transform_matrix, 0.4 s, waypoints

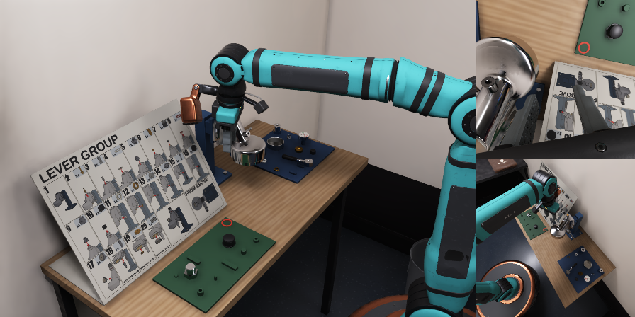R 549 334 232, 8 -1 -100, -70 72 -7, 44. Base. Camera -399 919 906, 70 -45 -55, -55 -84 -1
matrix: -0.714 -0.696 0.083 0.549 -0.699 0.715 -0.011 0.334 -0.052 -0.065 -0.997 0.232; gripper: 0.044
base: 0.000 0.000 0.000

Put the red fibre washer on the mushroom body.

matrix: -0.510 -0.860 0.015 0.504 -0.860 0.510 -0.009 0.376 0.000 -0.018 -1.000 0.070
